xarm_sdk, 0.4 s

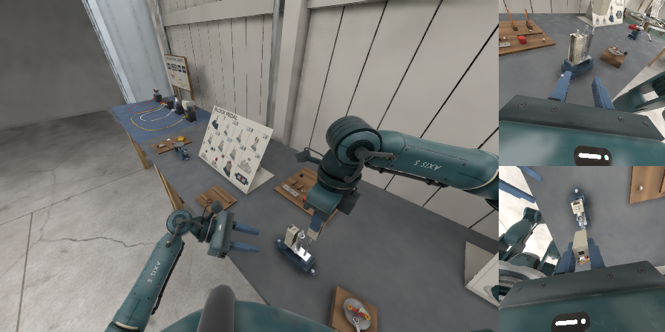R 318 -203 215, -2 -1 -100, 57 -82 -1, 23. L 359 -62 94, -17 -93 -34, -98 19 -2, 40. Base. Camera 115 -12 548, 79 -11 -60, -14 -99 0
right.set_servo_cartesian([317.7, -202.7, 215.0, -179.7, 0.9, 35.1])
right.set_gripper_position(176)
left.set_servo_cartesian([359.3, -62.1, 93.7, -175.8, -70.2, -105.1])
left.set_gripper_position(310)
base.move(0.0, 0.0, 0.0)

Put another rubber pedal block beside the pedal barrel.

right.set_servo_cartesian([317.9, -203.2, 198.6, -179.7, 0.8, 35.1])
right.set_gripper_position(0)
left.set_servo_cartesian([359.0, -61.9, 93.9, -175.8, -70.2, -105.1])
base.move(0.1, 0.1, 0.0)
